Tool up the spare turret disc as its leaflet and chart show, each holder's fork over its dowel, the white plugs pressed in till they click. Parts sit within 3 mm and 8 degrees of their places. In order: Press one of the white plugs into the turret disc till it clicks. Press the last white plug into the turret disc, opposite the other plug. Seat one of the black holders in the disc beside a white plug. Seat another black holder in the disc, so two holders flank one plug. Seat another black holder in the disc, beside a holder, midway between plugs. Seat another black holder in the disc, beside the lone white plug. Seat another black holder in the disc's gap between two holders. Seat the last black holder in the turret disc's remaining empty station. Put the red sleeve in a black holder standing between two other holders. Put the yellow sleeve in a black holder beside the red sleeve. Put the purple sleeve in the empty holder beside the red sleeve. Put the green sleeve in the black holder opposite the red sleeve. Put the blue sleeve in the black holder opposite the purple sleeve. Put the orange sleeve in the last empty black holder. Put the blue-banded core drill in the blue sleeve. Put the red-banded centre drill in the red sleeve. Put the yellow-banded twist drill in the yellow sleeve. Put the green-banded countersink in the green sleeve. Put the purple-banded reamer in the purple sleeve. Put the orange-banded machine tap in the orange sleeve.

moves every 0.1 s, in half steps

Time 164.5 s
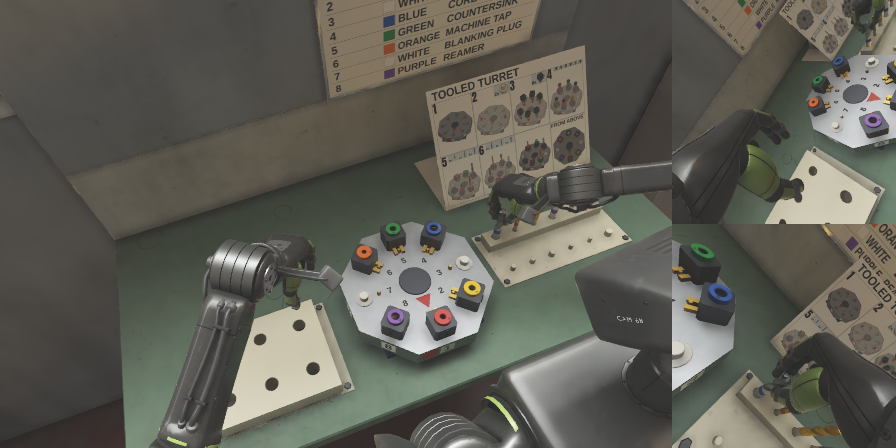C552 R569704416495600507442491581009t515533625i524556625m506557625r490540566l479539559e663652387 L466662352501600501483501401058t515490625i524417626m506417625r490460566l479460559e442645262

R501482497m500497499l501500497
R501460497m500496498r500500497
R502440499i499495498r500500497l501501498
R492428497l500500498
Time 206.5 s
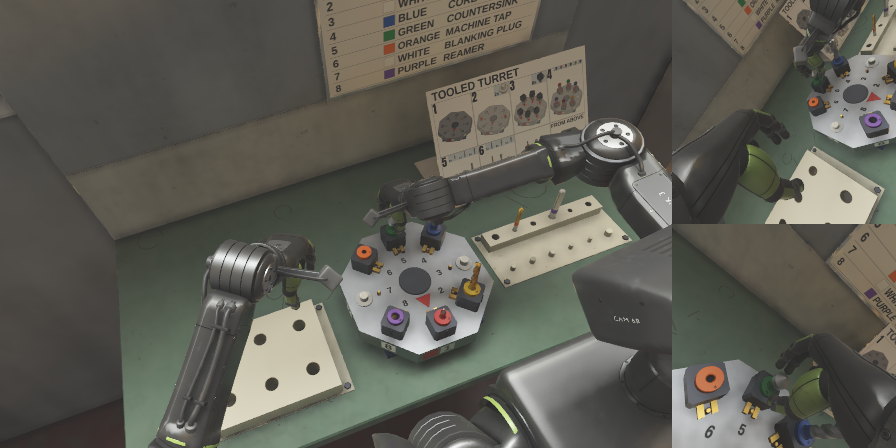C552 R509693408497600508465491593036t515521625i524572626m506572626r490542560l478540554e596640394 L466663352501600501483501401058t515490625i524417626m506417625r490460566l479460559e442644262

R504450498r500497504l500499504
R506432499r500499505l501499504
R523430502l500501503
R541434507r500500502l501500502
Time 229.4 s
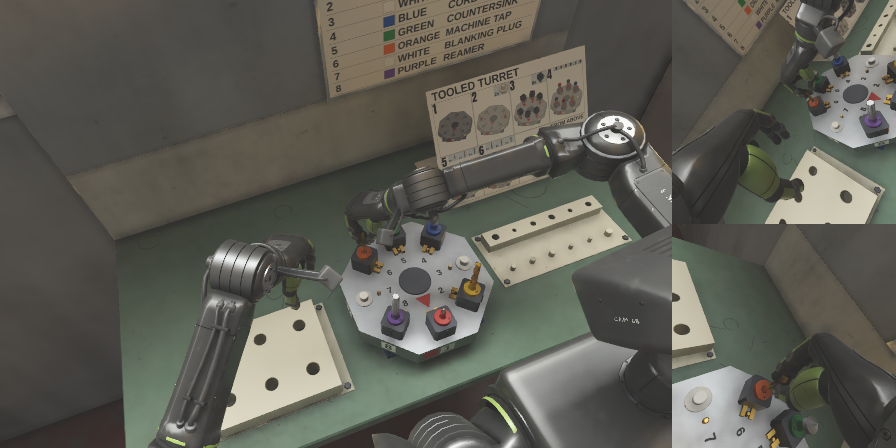C552 R493688393493600505416491553000t515536624i524553626m506551625r490541562l478540556e593635392 L466663352501600501483501401058t515490625i524417626m506417625r490460566l479460559e442644262

R504502498
hold
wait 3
R502500499
hold
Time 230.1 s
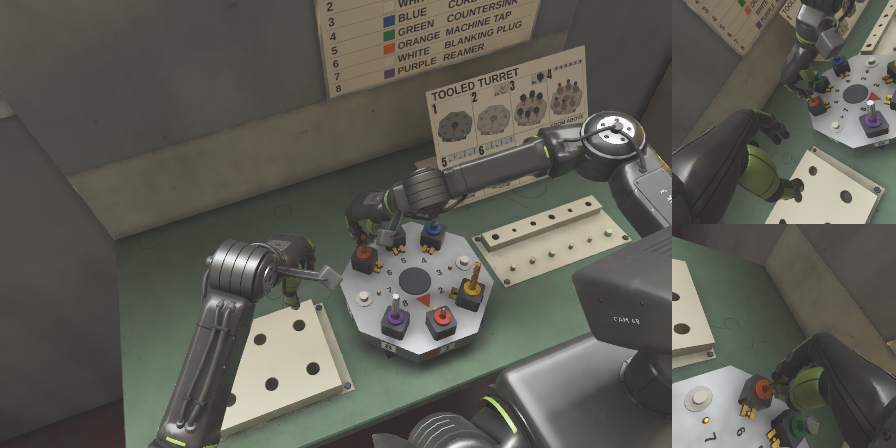C552 R493689393493600505416491553000t515536624i524553626m506551625r490541562l478540556e593636392 L466663352501600501483501401058t515490625i524417626m506417625r490460566l479460559e442644262

hold
Rt501503499i500498499m500499500
R504498498t500501500i500499500
Rt500499500i500501500m500501500
Rt500497500i500503500m500503500
Rt500495500i499505500m500506500
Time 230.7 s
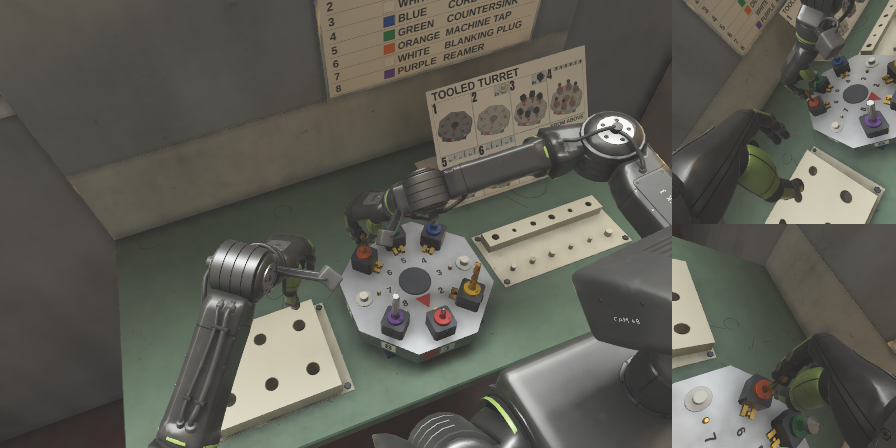C552 R493689393493600505416491553004t515535624i524555626m506552625r490541562l478540556e593636392 L466663352501600501483501401058t515490625i524417626m506417625r490460566l479460559e442644262

R504496498t500490500i501515500m500515500r500500502l500500502
R503486496t500495500i500511499
R504472498t500498500i500506499m500508500
R504454500m500501500r500500502l500500501
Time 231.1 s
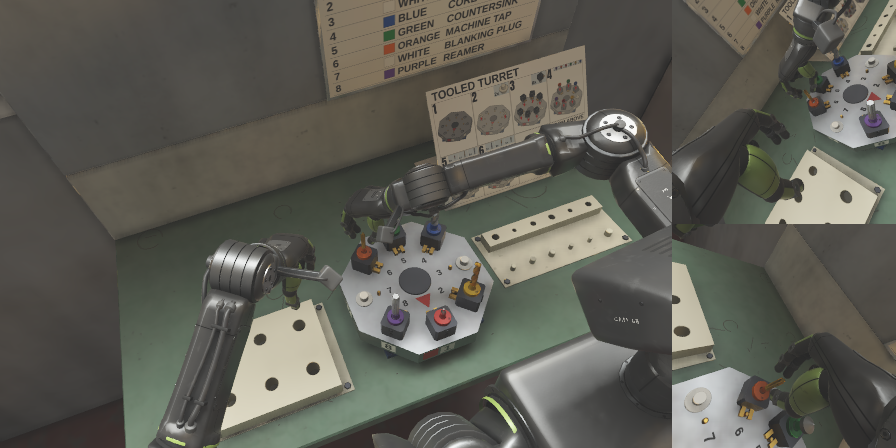C552 R493685393493600505416491553022t515529624i524566625m506565625r490541564l478540558e594634392 L466663352501600501483501401058t515490625i524417626m506417625r490460566l479460559e442644262

R511440499i500499500
R534440497500502500500r500500502l500500501
R562448495499504498500r500499501
R586460495499504498500l501499501e570468509
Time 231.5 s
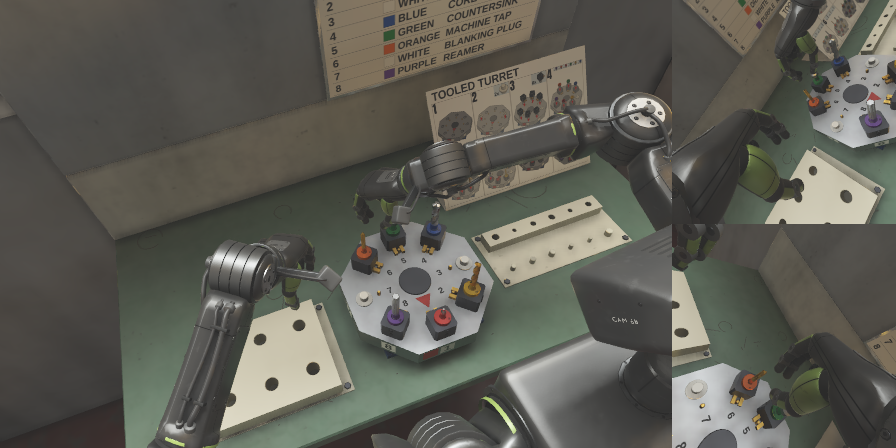C552 R502673393493600505417492555021t515529625i524565625m506564625r490540566l478540559e600628392 L466663352501600501483501401058t515490625i524417626m506417625r490460566l479460559e442644262

R601472495498504496500e583472508
R609478493496506495500
R609480493496506495500
R609482493496506495500
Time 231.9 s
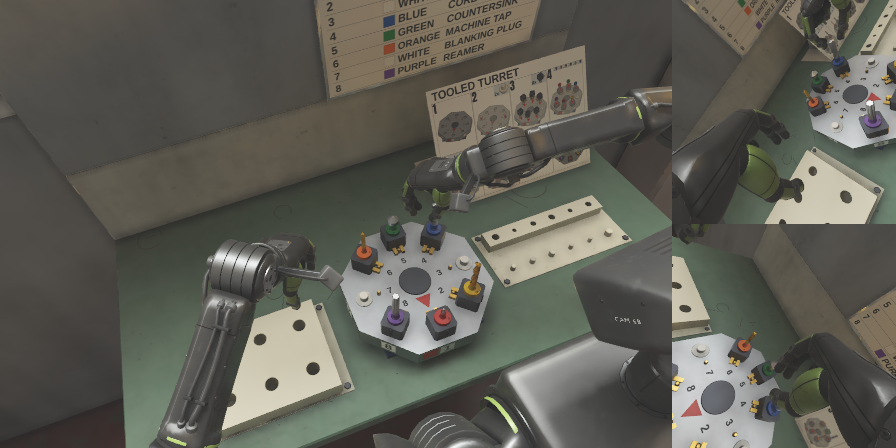C552 R525669392496600503419495558021t515529625i524565625m506564625r490540566l479539559e621623393 L466662352501600501483501401058t515490625i524417626m506417625r490460566l479460559e442645262

R609482493497508495500
R609482493497506495500
R609482493496506495500
R608482494496506497500
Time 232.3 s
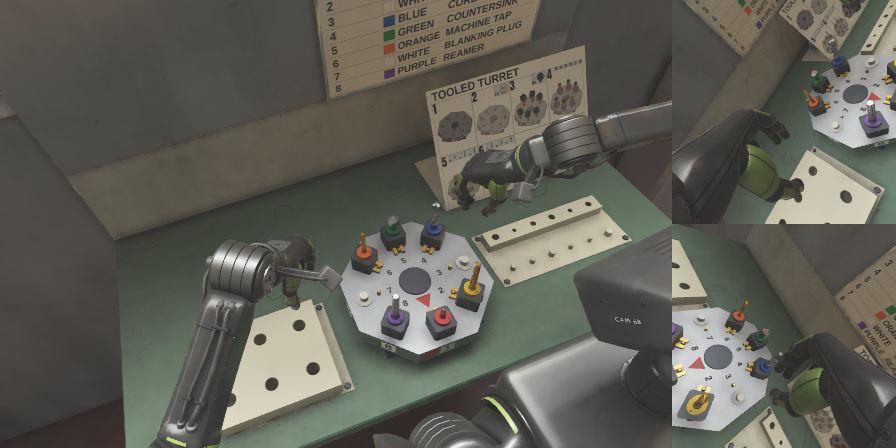C552 R549665391498600501422498562021t515529625i524565625m506564625r490540566l479539559e642623390 L466662352501600501483501401058t515490625i524417626m506417625r490460566l479460559e442645262

R600484493498504496500e591506468
R582488495498504496500e574506470
R563488497e554508475
R543492498
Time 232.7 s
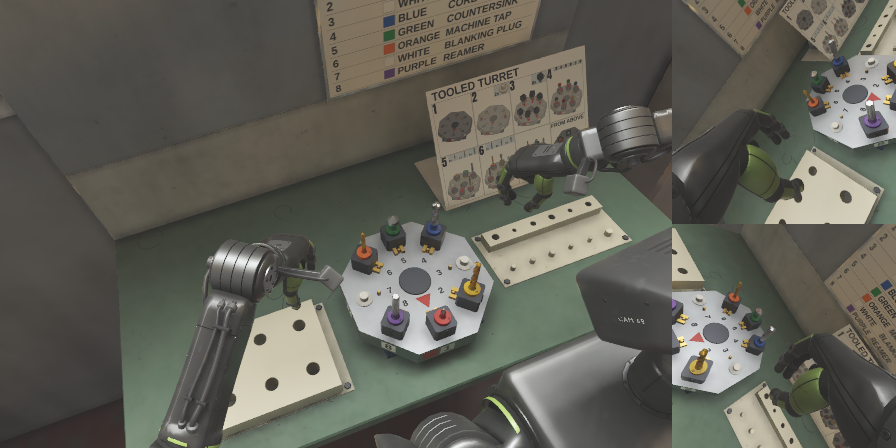C552 R565663390499600501423499564021t515529625i524565625m506564625r490540566l479539559e659625384 L467662352501600501483501401058t515490625i524417626m506417625r490460566l479460559e442644262

R525494497
hold
R504498498
hold
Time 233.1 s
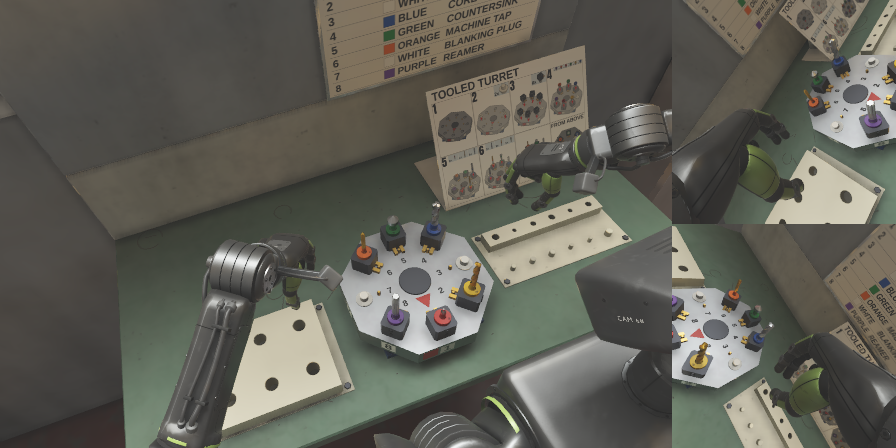C552 R567662390500600501423499564021t515529625i524565625m506564625r490540566l479539559e662626383 L466663352501600500483501401058t515490625i524417626m506417625r490460566l479460559e442644262

R504498498
hold
hold
hold
